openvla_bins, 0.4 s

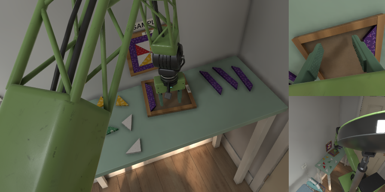R 109 25 940, 12 67 74, -98 18 0, 64. Base. Camera 759, -12 -67 -74

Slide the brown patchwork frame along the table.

129 138 139 128 128 128 157 128 128 128
